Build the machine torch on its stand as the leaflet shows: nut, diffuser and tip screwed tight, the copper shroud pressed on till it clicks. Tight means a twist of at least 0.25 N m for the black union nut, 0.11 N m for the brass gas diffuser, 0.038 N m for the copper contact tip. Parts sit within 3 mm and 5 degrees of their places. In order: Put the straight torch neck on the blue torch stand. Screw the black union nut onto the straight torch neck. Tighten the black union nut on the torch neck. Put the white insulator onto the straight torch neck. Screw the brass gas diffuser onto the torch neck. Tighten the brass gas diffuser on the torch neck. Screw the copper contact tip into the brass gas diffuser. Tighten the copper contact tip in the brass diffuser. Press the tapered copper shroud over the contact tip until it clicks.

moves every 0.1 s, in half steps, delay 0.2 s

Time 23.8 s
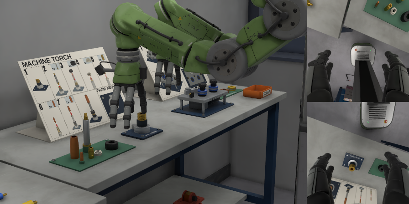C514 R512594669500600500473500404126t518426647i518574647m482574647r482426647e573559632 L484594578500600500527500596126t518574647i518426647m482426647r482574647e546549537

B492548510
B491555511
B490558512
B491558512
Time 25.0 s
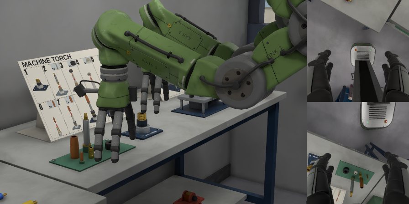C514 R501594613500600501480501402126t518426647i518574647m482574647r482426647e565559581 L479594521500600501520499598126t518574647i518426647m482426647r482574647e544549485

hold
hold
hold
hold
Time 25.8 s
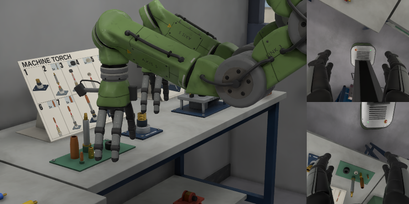C514 R501594614500600500480500402126t518426647i518574647m482574647r482426647e565559581 L479594522500600500520500598126t518574647i518426647m482426647r482574647e544549485

R454492518t500512500i500488500m500488500r500512500
R432498523t500511500i500489500m500489500r500511500
R409504534t500508500i500489500m500489500r500511500
R392508541501498501500t500505500i500489500m500489500r500511500
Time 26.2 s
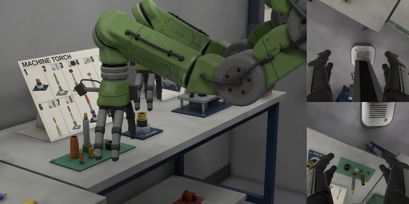C514 R494593617501600500480500402111t518436647i518563647m482563647r482437647e560557584 L480594522500600500520500598126t518574647i518426647m482426647r482574647e544549485

R382512545t500505500i500489500m500489500r500511500
R380514546t500506500i500489500m500489500r500511500
R382516545t500507500i500489500m500489500r500511500
R387518542501498504500t500508500i500489500m500489500r500511500
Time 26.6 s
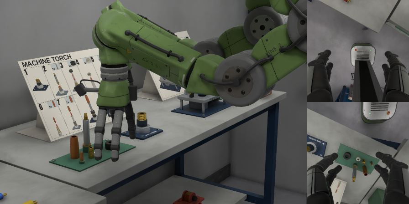C514 R471596626502600500481500402089t518445647i518550647m482550647r482450647e540557593 L479594522500600500520500598126t518574647i518426647m482426647r482574647e545549485

R403518536t500509500i500489500m500489500r500511500
R421518529t500509500i500488500m500488500r500512500
R445516520t500509500i500488500m500488500r500512500
R467514511t500509500i500489500m500489500r500511500
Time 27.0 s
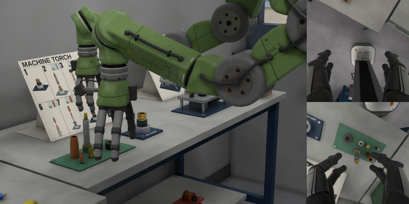C514 R449600634502600499481500402066t518455647i518537647m482537647r482463647e519552602 L479594522500600500520500598126t518574647i518426647m482426647r482574647e545549485

R487508504t500512499i500494499m500494499r500506499
Rt500512499i500496499m500496499r500504499
Rt500503499i500494498m500494498r500506498
Rt500512497i500478493m500478493r500522493
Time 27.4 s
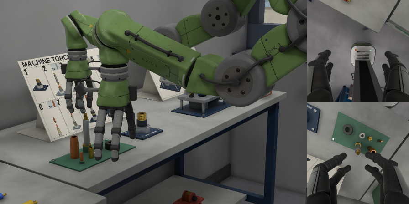C514 R442603636501600500481500402041t518468647i518525647m482525647r482475647e512548605 L479594522500600500520500598126t518574647i518426647m482426647r482574647e545549485

Rt500504501i500500501m500500501r500500501
Rt500503501i500506502m500506502r500494502
hold
hold
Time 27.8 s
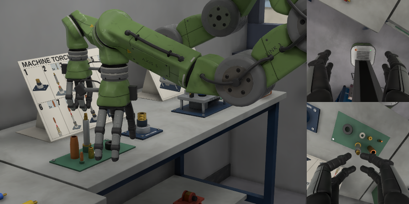C514 R442603636500600500481500402023t518477646i518516645m482516645r482484645e512549605 L479594522500600500520500598126t518574647i518426647m482426647r482574647e545549485

R503496497
hold
hold
hold
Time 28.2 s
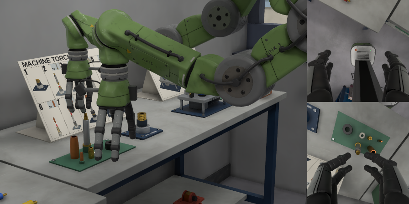C514 R442603636500600500481500402031t518476646i518523646m482523646r482477646e513549605 L479594522500600500520500598126t518574647i518426647m482426647r482574647e545549485

R501506499
R501514499
R501522499
R501526499
R503532497
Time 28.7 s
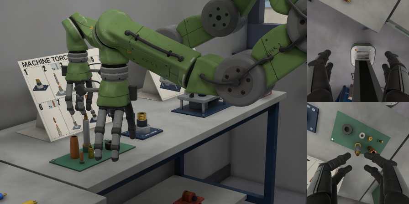C514 R442605636500600500481500402031t518476646i518523646m482523646r482477646e513549605 L479594522500600500520500598126t518574647i518426647m482426647r482574647e545549485

R503534497
R501530499
R501522499
R501512499
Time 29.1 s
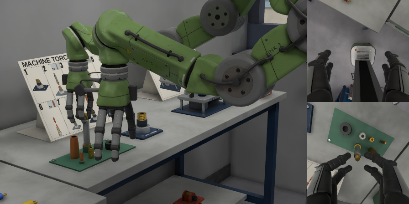C514 R442612636500600500481500402031t518476646i518523646m482523646r482477646e513550604 L479594522500600500520500598126t518574647i518426647m482426647r482574647e545549485

hold
hold
hold
Rt500505500i500496500m500496500r500504500
R501498499
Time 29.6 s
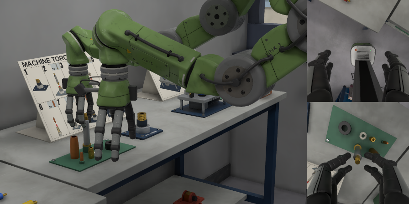C514 R442614636500600500481500402031t518476646i518523646m482523646r482477646e513551604 L479594522500600500520500598126t518574647i518426647m482426647r482574647e545549485

Rt500505500i500496500m500496500r500504500
Rt500505500i500496500m500496500r500504500
R501500499t500505500i500496500m500496500r500504500
Rt500505500i500496500m500496500r500504500
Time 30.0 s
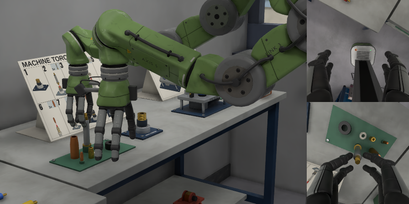C514 R442614636500600500481500402021t518482646i518519646m482519646r482480646e513551604 L479594522500600500520500598126t518574647i518426647m482426647r482574647e545549485

R501498499t500499500i500501500m500496500r500504500
Rm500496500r500504500
Rm500496500r500504500
Rm500495500r500505500
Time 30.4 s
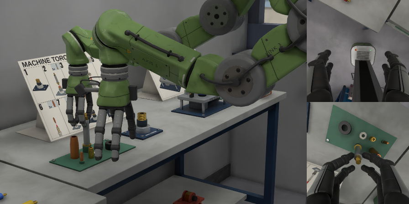C514 R442614636500600500481500402019t518484647i518518647m482515646r482485646e513551605 L479594522500600500520500598126t518574647i518426647m482426647r482574647e545549485

Rm500495500r500505500
Rm500495500r500505500
Rm500495500r500505500
Rm500495500r500505500
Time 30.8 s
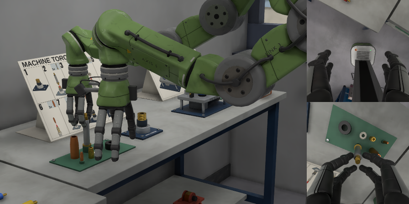C514 R442615636500600500481500402020t518483647i518519647m482509647r482491647e513551605 L479594522500600500520500598126t518574647i518426647m482426647r482574647e545549485

Rt500509497i500488496m500489495r500511495
Rt500518493i500476490m500478487r500522487
Rt500523489i500468484m500470480r500530480
hold
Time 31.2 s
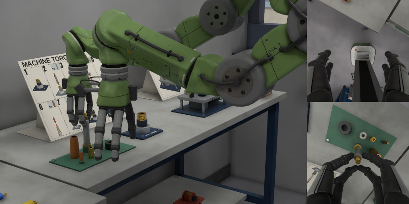C514 R442615636500600500481500402015t518485646i518516646m482506646r482494646e513551605 L479594522500600500520500598126t518574647i518426647m482426647r482574647e545549485

Rt500522489
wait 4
R503496497
hold
hold
hold
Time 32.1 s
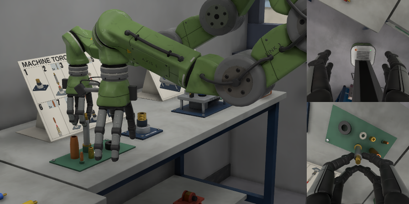C514 R442615636500600500481500402013t518486646i518515646m482505646r482495646e513551604 L479594522500600500520500598126t518574647i518426647m482426647r482574647e545549485

R501482499
R503470500
R508460506
R518458516
R536458537
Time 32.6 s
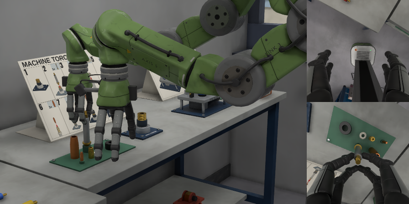C514 R442612636500600500481500402013t518486646i518515646m482505646r482495646e513551604 L479594522500600500520500598126t518574647i518426647m482426647r482574647e545549485

R555462558
R573462577
R583462592
R589466598
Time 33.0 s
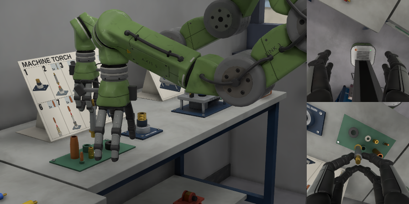C514 R449604643499600500481500402013t518486646i518516646m482505646r482495646e517551607 L479594522500600500520500598126t518574647i518426647m482426647r482574647e545549485

R590468599
R590472597
R587476594
R578484583
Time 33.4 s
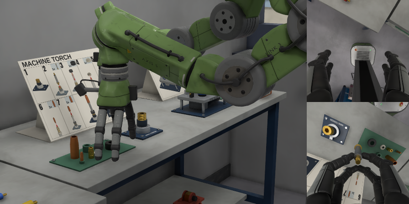C514 R466597664499600500481500402013t518486646i518515646m482505646r482495646e525550615 L479594523500600500520500598126t518574647i518426647m482426647r482574647e545549485

R563490567
R544500546
R527506527
R512504511
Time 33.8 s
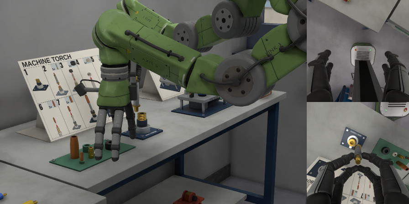C514 R481594682499600500481499402013t518486646i518515646m482505646r482495646e530547624 L479594523500600500520500598126t518574647i518426647m482426647r482574647e545549485

R504500499
hold
hold
hold
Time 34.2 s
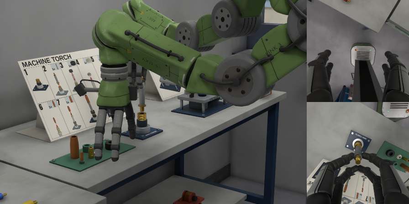C514 R485596686500600500481500402013t518486646i518515646m482505646r482495646e532547626 L479594523500600500520500598126t518574647i518426647m482426647r482574647e545549485

R501502499
R500506497
R500506497
R500506497
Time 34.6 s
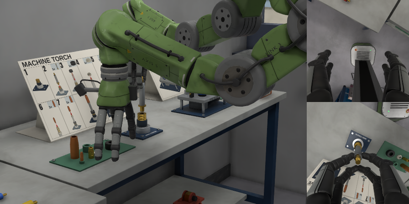C514 R485596686500600500481500402013t518486646i518515646m482505646r482495646e532547626 L479594523500600500520500598126t518574647i518426647m482426647r482574647e545549485

R500508497
R502508496
R502506496
R503506497
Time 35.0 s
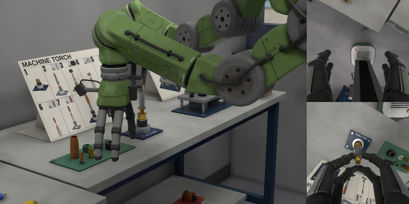C514 R484598686500600500481500402013t518486646i518515646m482505646r482495646e532548626 L479594523500600500520500598126t518574647i518426647m482426647r482574647e545549485

R503508497
R503508497
R502508496
R502506496
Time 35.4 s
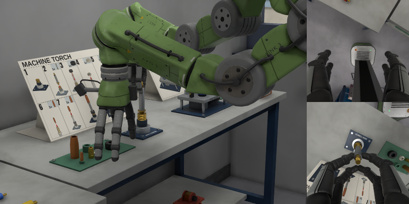C514 R484601686500600500481500402013t518486646i518515646m482505646r482495646e532549625 L479594523500600500520500598126t518574647i518426647m482426647r482574647e545549485

hold
hold
Rt500517492i500477489m500477487r500523487
Rt500506498i500492497m500492496r500508496
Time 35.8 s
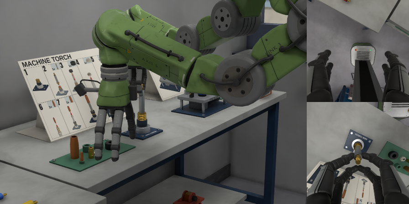C514 R484602686500600500481500402013t518486646i518515646m482505646r482495646e532550625 L479594523500600500520500598126t518574647i518426647m482426647r482574647e545549485

R501496499t500499500i500501500m500501500r500499500
R501494499t500499500i500501500m500501500r500499500
R503490497t500498500i500501500m500501500r500499500
R503486497t500498500i500501500m500502500r500498500
R500478497t500495500i500505500m500507500r500493500
R500470497t500491500i500509500m500515500r500485500
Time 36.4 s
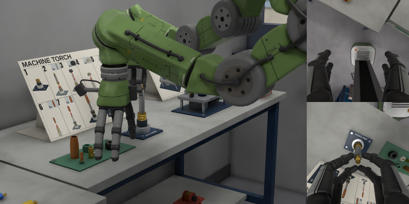C514 R485602686500600500481500402018t518483647i518518646m482507646r482493646e532549625 L479594523500600500520500598126t518574647i518426647m482426647r482574647e545549485

R501466499t500494500m500514500r500486500
R503466497t500498500i500504500
R503466497i500499500m500505500r500495500
R500468497
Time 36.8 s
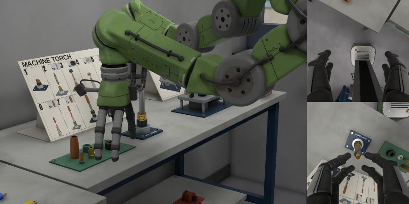C514 R484596686500600500482500402034t518476647i518525646m482519646r482481646e532548626 L479594522500600500520500598126t518574647i518426647m482426647r482574647e545549485

R500474497
R500482497
R503490497
hold
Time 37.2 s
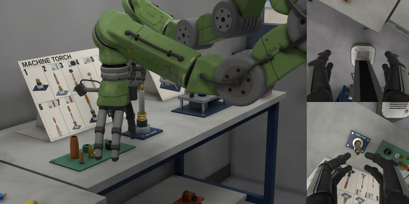C514 R484591686500600500481500402032t518476647i518525646m482524646r482476646e531545626 L479594523500600500520500598126t518574647i518426647m482426647r482574647e545549485

hold
hold
R498490489500498500500t500494500i500506500m500506500r500494500
R491486475500494500500t500493500m500507500r500493500
R481496452500480500500i500506500
